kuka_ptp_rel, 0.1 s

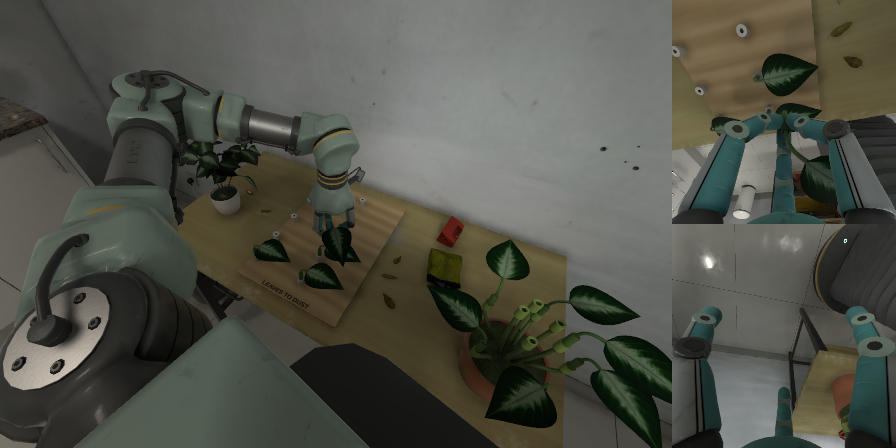R joints 81 98 -94 137 -128 96 110, 252 -430 201, 0 0 -100, 17 99 0, 142, tips 0 -82 147, 71 41 147, -71 41 147. L joints 100 64 -112 115 -120 93 -41, 424 352 205, 0 3 -100, 44 -90 -3, 5, tips 0 11 145, 8 -5 145, -9 -5 146. Torso joints 394. Base. Head 40 46. Camera 85 52 700, 53 44 -72, 64 -77 0

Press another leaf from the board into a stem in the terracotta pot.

L: PTP_REL {A1 1.13, A2 -3.00, A3 0.53, A4 1.42, A5 1.49, A6 -0.21, A7 0.36}
L: GRIP(0.0)
L: SET_thumb({thumb_x 0.0, thumb_y 2.0, thumb_z 2.0})
L: SET_index({index_x 3.0, index_y -2.0, index_z 2.0})
L: SET_middle({middle_x -3.0, middle_y -2.0, middle_z 3.0})
